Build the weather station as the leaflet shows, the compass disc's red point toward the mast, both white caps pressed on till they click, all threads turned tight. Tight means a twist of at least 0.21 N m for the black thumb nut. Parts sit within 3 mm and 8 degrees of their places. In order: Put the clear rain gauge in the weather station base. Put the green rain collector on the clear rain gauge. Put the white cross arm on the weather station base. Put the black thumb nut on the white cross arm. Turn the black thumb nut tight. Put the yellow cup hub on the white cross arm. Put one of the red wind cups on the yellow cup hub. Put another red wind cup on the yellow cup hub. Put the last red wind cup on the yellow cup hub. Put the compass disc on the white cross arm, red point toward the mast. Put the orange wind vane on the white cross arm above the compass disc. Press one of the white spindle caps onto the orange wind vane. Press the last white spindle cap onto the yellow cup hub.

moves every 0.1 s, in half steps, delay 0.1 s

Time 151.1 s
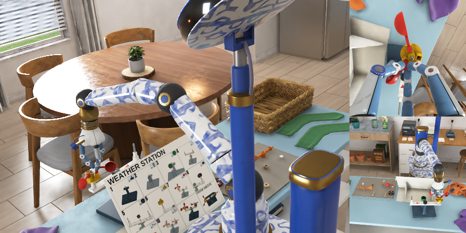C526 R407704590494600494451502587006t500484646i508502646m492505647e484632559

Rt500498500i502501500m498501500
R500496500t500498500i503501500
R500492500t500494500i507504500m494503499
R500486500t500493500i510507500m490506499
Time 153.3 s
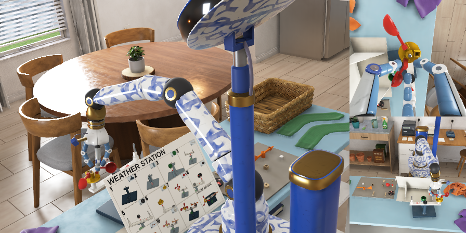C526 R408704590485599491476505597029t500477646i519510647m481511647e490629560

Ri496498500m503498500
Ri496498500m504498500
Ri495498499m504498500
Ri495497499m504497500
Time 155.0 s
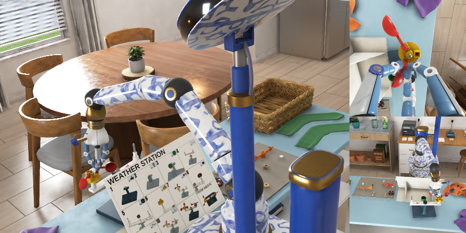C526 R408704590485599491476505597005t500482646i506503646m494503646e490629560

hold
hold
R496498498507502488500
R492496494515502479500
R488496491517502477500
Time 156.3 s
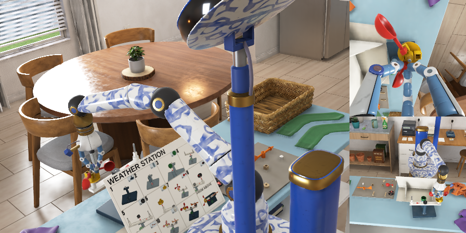C526 R406706590502600504466497594005t500482646i506503646m494503646e480634556

hold
R500500500t500508497i490494494m510495494
Rt500503499i497498498m503498498
R500500498t500499500i501500500m499500500
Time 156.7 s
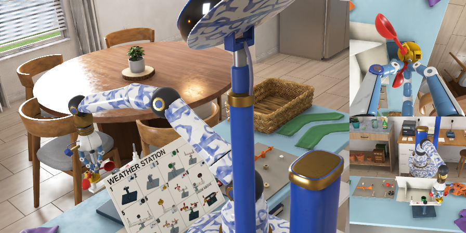C526 R406706590502600504466497594005t500482646i506503646m494503646e480633556

Rt500499500i501501500m499501500
R500496500t500498500i501501500m498501500
R500494500t500498500i502501500
R500486500t500494500i506503500m494503500
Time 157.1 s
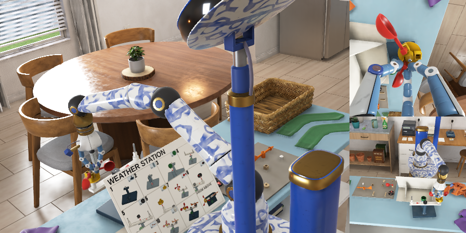C526 R406706590502600504466497594010t500479647i508505646m492504646e480633556

R502478500t500493500i512507500m489506500
R502484500t500496500m489506500
Rt500499500m492505501
Rt500503500
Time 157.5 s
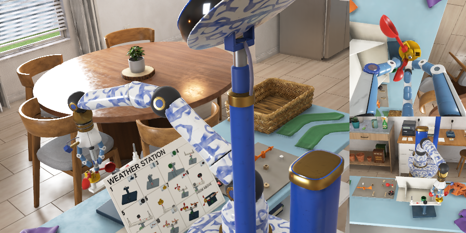C526 R407703590502600504466497594029t500473647i518510646m483510646e480633555

Rt500504500
R500496498t500502500i501501500m499501500
R500484500m499501500
R502466500
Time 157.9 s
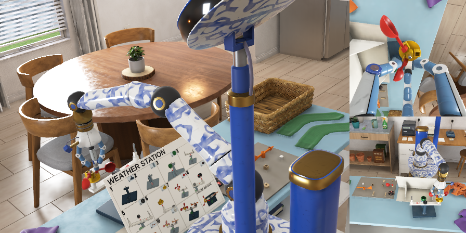C526 R406702589502600504466497594030t500476647i520512646m480512647e480633555

R508442498500498500500i501500500
R520422497498496500500
R552420495498494500500
R584432494498492500500
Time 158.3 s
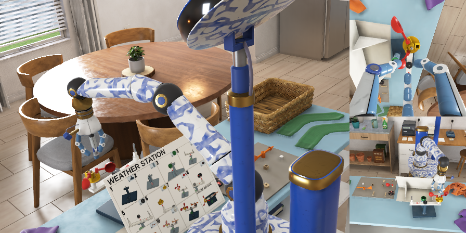C526 R410688589502600504464497593032t500476647i521512646m480512647e482630554

R609454492498492500500
R619482488498492500500
R625502489498492500500
R625512491496492500500
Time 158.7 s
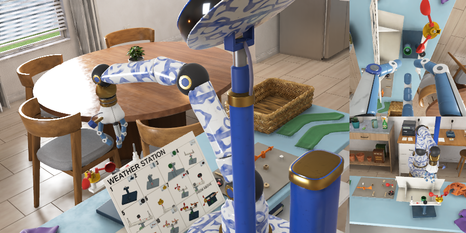C526 R433681587501600504458497591032t500476647i521512646m479512647e501614547

R622516494496492500500
R622518498498494498500
R624518503498494498500
R624520510496492500500
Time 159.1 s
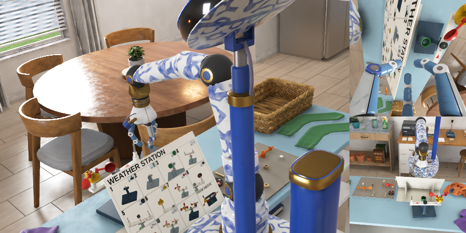C526 R460684587500600503453497588032t500476647i521512646m479512647e518604534

R621520518496492500500
R621520522498492498500
R617518528498492498500
R618518534498492498500
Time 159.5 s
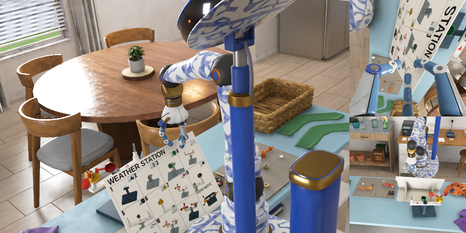C526 R487689591500600502447498585032t500476647i521512646m479512647e525601524

R614522540500492500500
R612528540500492500500
R608542542500492498500
R600558539500492498500
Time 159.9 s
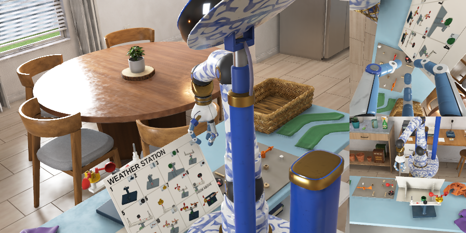C526 R512694600499600501442499581032t500476647i521512646m479512647e529601525

R584576534498492498500
R571594528500494498500e523518567
R549608521500494498500
R533616512500492498500
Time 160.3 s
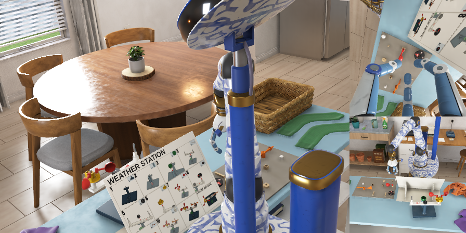C526 R529712607499600500437500578032t500476647i521512646m479512647e532604537

R516614507500492498500
R506606502502492498500
R500582500502494500500
R498554500
